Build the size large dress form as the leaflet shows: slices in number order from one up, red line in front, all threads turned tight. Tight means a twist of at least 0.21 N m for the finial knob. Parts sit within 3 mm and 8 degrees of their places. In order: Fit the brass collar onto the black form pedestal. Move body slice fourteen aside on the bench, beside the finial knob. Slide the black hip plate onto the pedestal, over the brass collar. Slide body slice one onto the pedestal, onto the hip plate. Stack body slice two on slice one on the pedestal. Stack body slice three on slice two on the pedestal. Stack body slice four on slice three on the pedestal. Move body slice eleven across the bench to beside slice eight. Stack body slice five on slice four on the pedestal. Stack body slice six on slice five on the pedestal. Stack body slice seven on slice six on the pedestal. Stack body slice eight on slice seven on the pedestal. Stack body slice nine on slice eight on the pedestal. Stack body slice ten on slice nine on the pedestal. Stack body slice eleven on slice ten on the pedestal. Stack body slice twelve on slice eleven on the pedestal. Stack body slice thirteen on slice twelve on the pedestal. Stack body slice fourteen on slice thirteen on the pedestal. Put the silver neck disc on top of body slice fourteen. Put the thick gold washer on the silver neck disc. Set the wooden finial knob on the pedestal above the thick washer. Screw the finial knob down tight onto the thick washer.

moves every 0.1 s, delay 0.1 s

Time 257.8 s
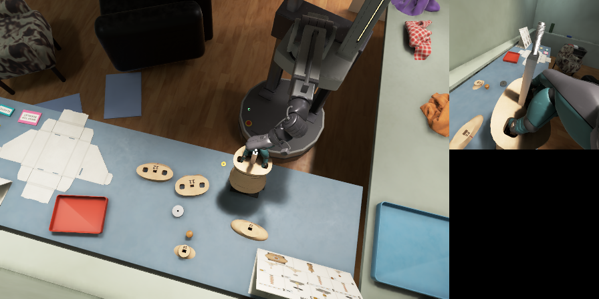C570 R529779335489588454403500523038t517505623i516585623m507532570r492529565l483531556e568742379

Rt500499500i500501500r500500501l500500501
R499501500r499500500l500500499
R499501499t499500500r500500499l501500500
Rt499500500i501500500r500500499l501500500
Rt499498500i500502500l500500501
Rt499495500i500507499m500501505r500500503l500500505
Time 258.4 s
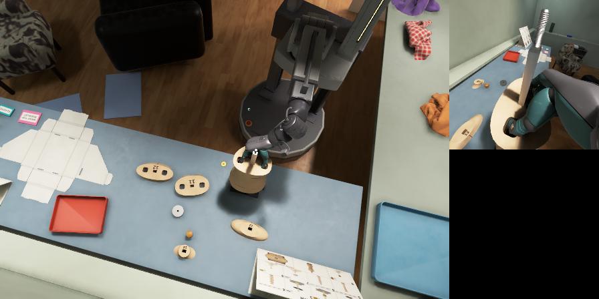C570 R529781335489588454403500523043t517503623i516588622m507532570r492528565l483531556e568743379

Rt498494499i499507498m500502509r500501505l499500505
Rm500502509r500501505l499501510
Rt497498499i499501500m500503509l500501506
R499497502i500499500m500502507r500501503
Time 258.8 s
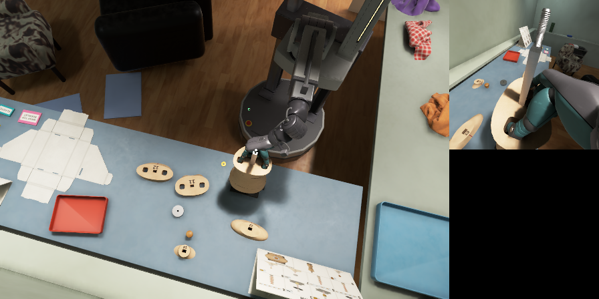C570 R529781335489588454403500523053t516497622i515595621m507534578r492529571l482531563e568743379

R500493504t498501500m500502507r499502507l500502506
R501486507t500504501i500497501r499502506l500501506
R499480512t501515501i501487502m500499500r500500501l500500502
R489475522500498500500t501526499i501475501m500498496r500499496l501499497
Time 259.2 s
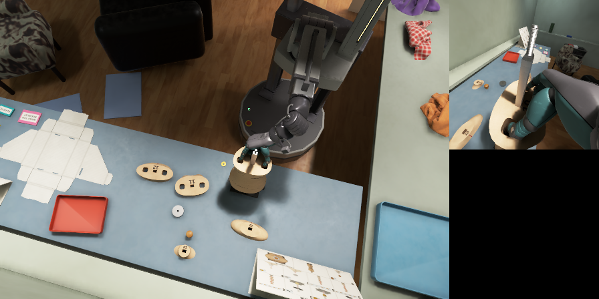C570 R530776337489588454403500523050t515500622i515593621m507536586r491531578l482532569e569741380

R477476529500497500500t502531496i502470499l502499496
R465484530500496500500t499490499i499512498m500501502r500501502l500501502
R456493528500495500500m500501503r500501503l500501502
R451502524500495500500t499477501
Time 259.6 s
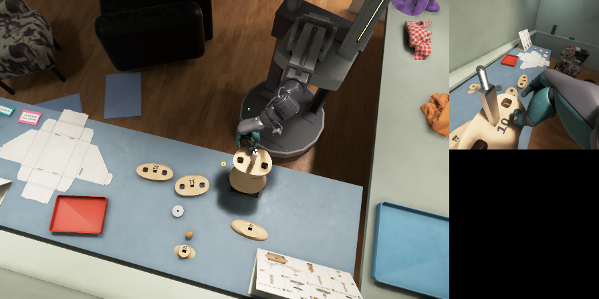C570 R519768349491588453402500518025t515517622i516578623m507535584r492531576l482531567e561734391

R451510518499495500500m500501502r500500501l500501502
R451519509499495500500
R454526501500495501500
R460533492500496501500l500500501
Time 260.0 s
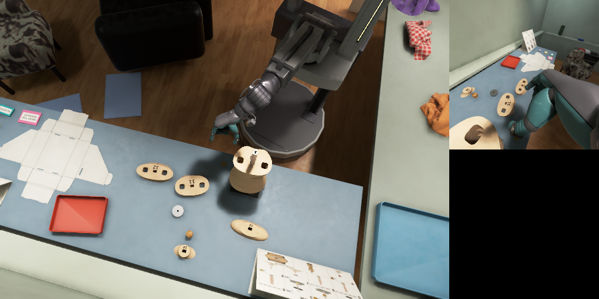C570 R498773355496588452401501510049t515501622i515594621m507536587r492531578l482532569e543737400

R465538486499496500500l500500501
R471542482499495500500
R475544480499495501500
R479546480500496501500
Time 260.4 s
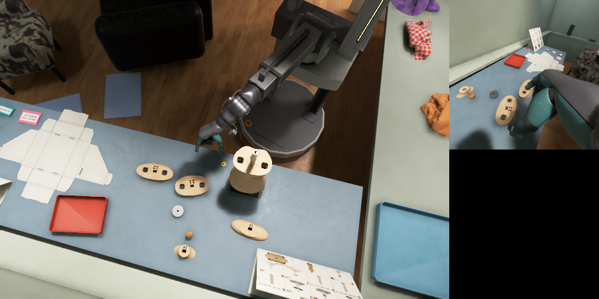C570 R484790349499587451400501503049t515501622i515594621m507536587r492531578l482532570e529749397

R480548480500496500500
R481548482499497500500
R482549484499497500500
R482549487500497500500
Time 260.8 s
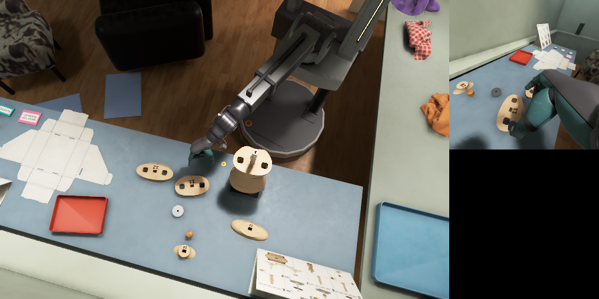C570 R476810341502587450400500497049t515501622i515594621m507536587r492531578l482532570e519765390

R481550489500497500500
R481551491
R481551493500498500500
R483547495500498500500
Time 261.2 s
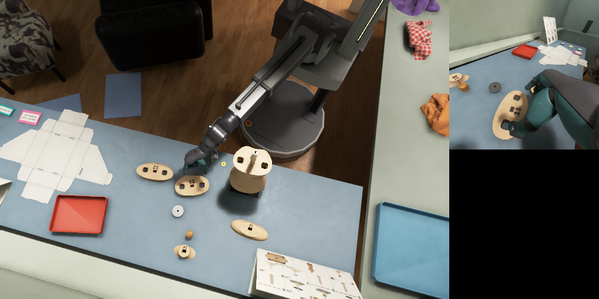C570 R468831337504587450400501494049t515501622i515594621m507536587r492531578l482532570e511783386

R487540496
R492531496
R496521497
R499511498500499500500
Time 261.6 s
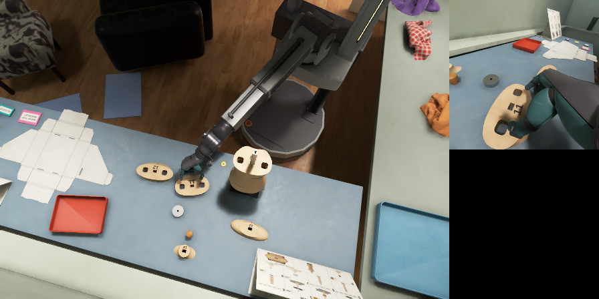C570 R463846336504587450400501492049t515501622i515594621m507536587r492531578l482532570e505797384

R500504499
hold
hold
R499501499
R499506496
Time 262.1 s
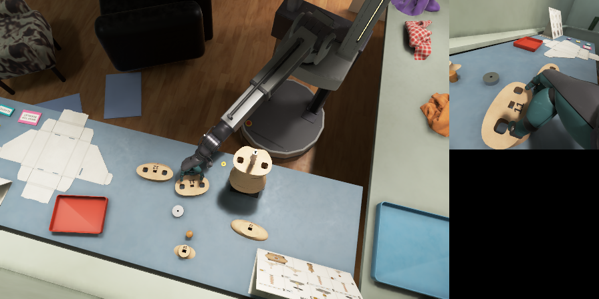C570 R463848336505587450400500491049t515501622i515594621m507536587r492531578l482532570e504800384

R499511493
R500514490500499500500
R500516489
R500514491500499500500
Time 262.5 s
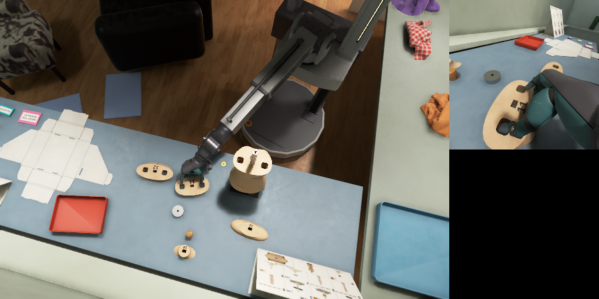C570 R463852333505587450400501491049t515501622i515594621m507536587r492531578l482532570e503803382

R500512493t499502500i500504499
R500510495t499505500i500501500
R500508496t499509500i500497501
R500505497t499511500i500494502
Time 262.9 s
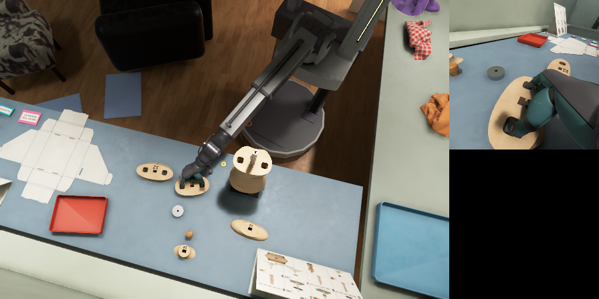C570 R463857329506587450401501490049t516502622i515596621m507536587r492531578l482532570e503808379

Ri500492501
Rt499498500i500491501
Rt499499500i501500500
Rt499512500i500491501m500499498r500500498l501500499
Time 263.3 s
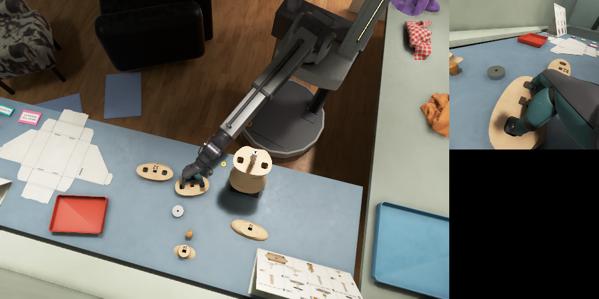C570 R463857329505587451401500490043t516505622i515589622m507536587r492531578l482532570e503808378

Rt500526498i501479501m500498496r500499496l501499496
Rt501534495i502469499m500498496l502499496
Rm500498496r500499496l502499496
R500504499t501536493i502468498m500498496r500499496l502500496
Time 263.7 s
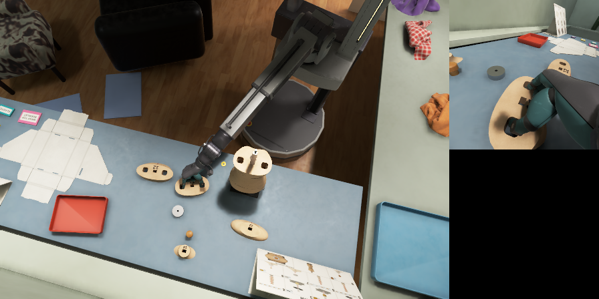C570 R463857329505587451401500490040t516506622i515587623m507535584r492530575l482531567e503808378

R500499499m500498496r500499496l501499496
R500491499t501535493m500499496r500499496l501499496
R500478499m500499496r500499496l500499496
R501465500500501500500t503535493i503470498m500499496r500499496
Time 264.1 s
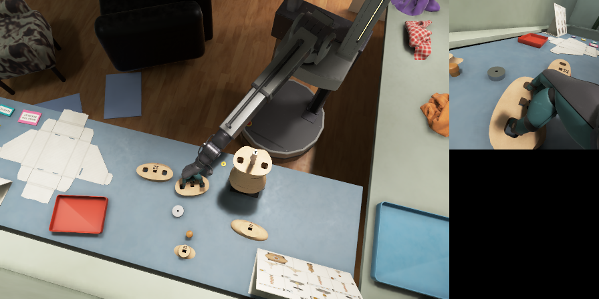C570 R463856329505587451401500490039t515506622i515586623m507533579r492529571l484530562e503807378

R504455501m500499496r500499496l500500498
R507449502500502500500m500499496r500499496l501501498
R510447502501503500500
R512447502501504500500m500500497r500500497l500501499
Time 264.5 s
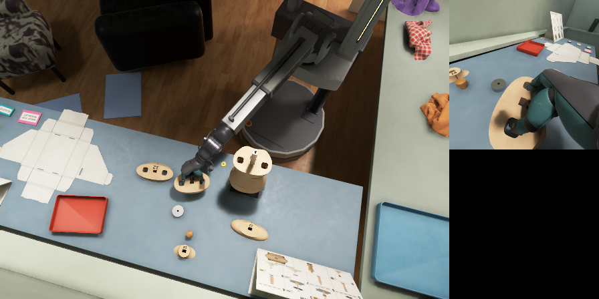C570 R465838329504587450400500492038t515506622i515586623m507532574r492528567l483530558e506791379

R512449501501504500500
R512448501501503500500
R513447500501503500500m500501498r500501498
R513448500501504500500
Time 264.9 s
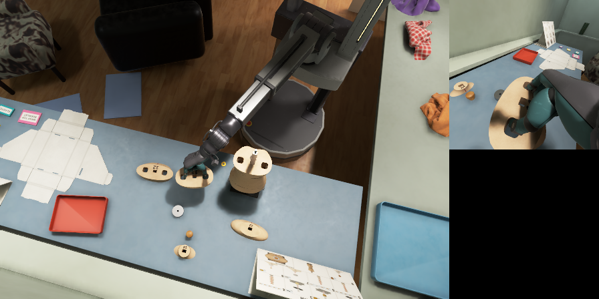C570 R470815330502588452400500497038t516506622i515586623m507532571r492528565l483531557e512772378

R513448499501504499500
R513447498501504500500
R513448498501504500500
R513448498500504500500
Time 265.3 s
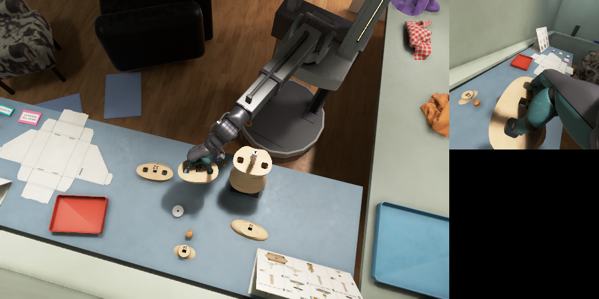C570 R476792330499588453400500503039t516506622i515586623m507532570r492529565l483531557e519752377

R514448497501504500500
R515448497501504500500
R516449497501504499500
R517450497501503499500
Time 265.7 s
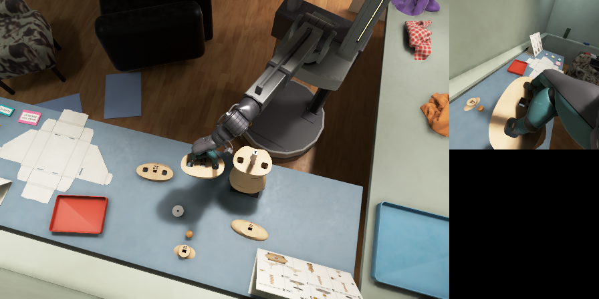C570 R482770330496589454400500509039t516506622i515586623m507532570r492529565l483531557e525733374

R520449497501503500500
R523452497501503500500
R526454498501503500500
R530456499501503500500
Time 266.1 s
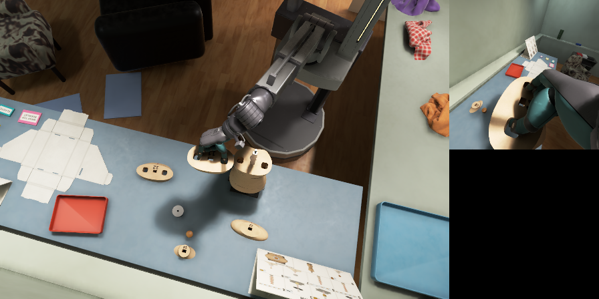C570 R491748329494589456401500515039t516506622i515586623m507532570r492529565l483531557e533714371

R536461501500503500500
R541467503500503500500
R544478506501502499500
R547487508501502499500
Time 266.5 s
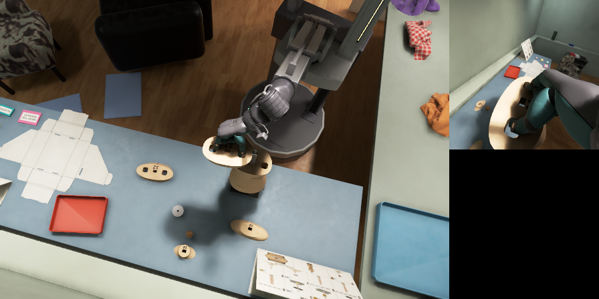C570 R507731330491590457402500519039t516506622i515586623m507532570r492529565l483531557e547700370

R544500509
R538510509501501500500
R526517507t504535493r499500498
R513517503500501499500
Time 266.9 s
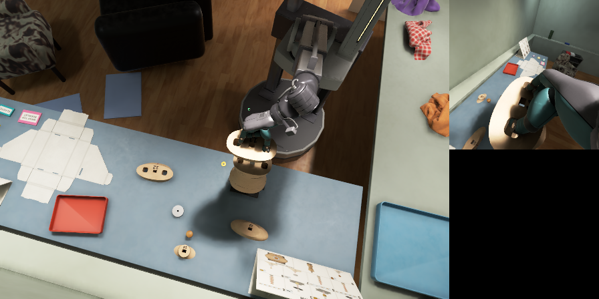C570 R526730334490590458402500522039t516506622i515586623m507532570r492529565l483531557e564699373

R504512501
R500505500
hold
hold
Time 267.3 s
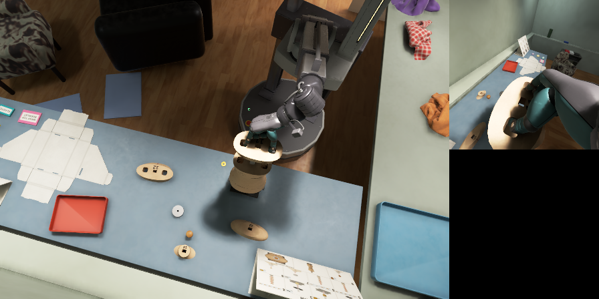C570 R530735335490590458403500523039t517506623i515586623m507532570r492529564l483531557e567703375

hold
R498501500500500501500
R497502501498499502500
R497505501
R497508501498499501500
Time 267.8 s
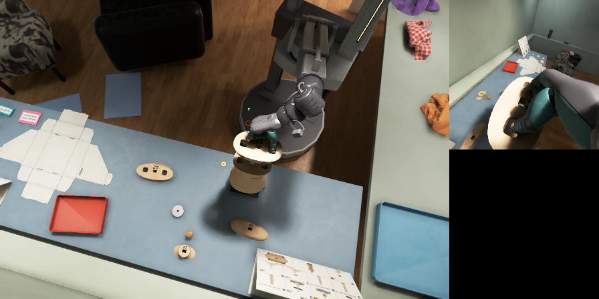C570 R529735335489589457403499522039t517506623i515586623m507532570r492529564l483531557e567704375

R498514500t501535493
R499518500
R499517500
R498513500
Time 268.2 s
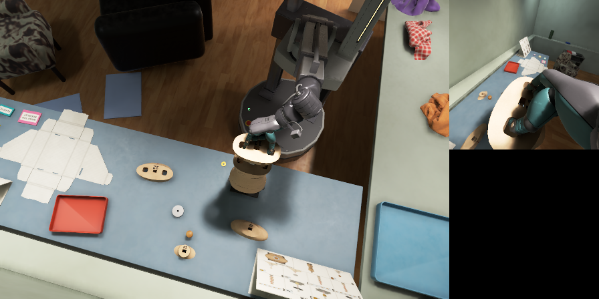C570 R529741335489589455402499521039t517506623i515586623m507532570r492529564l483531557e568710377

R498509500
R499507500
R499505500
hold
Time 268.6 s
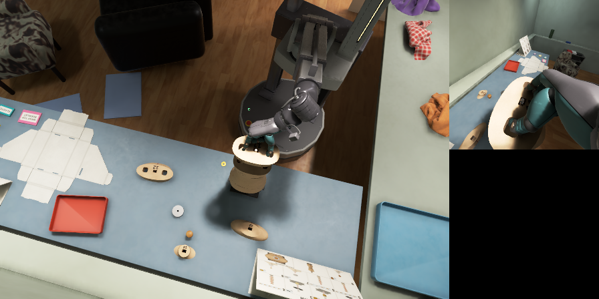C570 R529746335489589455402499521039t517506622i515586623m507532570r492529564l483531557e568714377

hold
hold
R499506500
R499514500
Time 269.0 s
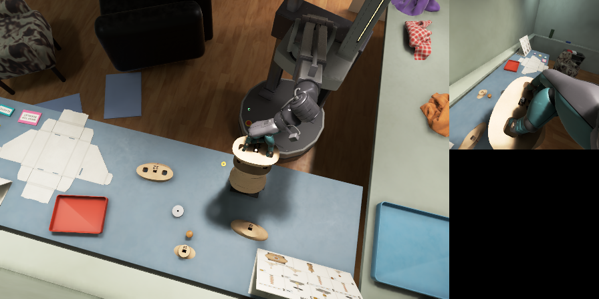C570 R529746335489589455402499521039t517506622i515586623m507532570r492529564l483531557e568714377

R499524500
R498532500
R499538500
R499538500
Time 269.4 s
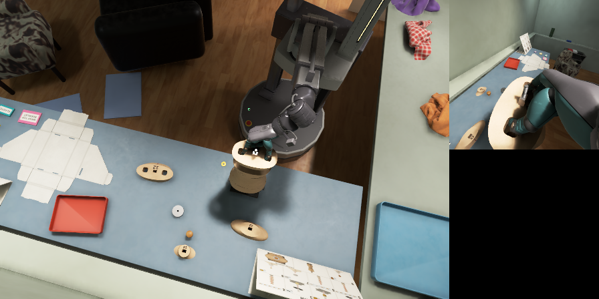C570 R529758335489589455402499521039t517506622i515586623m507532570r492529564l483531557e568723378

R499533500
R499524500
R499516500
R499513500t501527496i502477499r500500499
